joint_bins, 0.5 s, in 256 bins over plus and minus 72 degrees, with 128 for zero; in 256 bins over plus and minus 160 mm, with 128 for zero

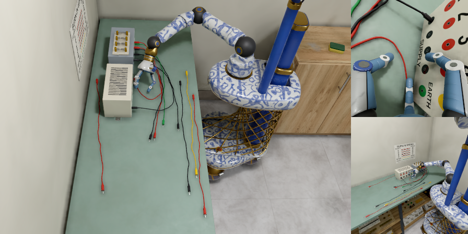R joints 46 84 79 96 -59 40 36, 608 169 37, 21 68 -71, 98 -11 19, 77, tips 0 -46 147, 40 23 146, -41 23 147. Torso joints 489. Base. Camera 438 1528 1397, -2 -65 -76, -100 -6 7

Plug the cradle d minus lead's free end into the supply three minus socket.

138 123 124 149 125 120 132 138 128 128 128 128 128 128 127 127 128 128 128 128 128
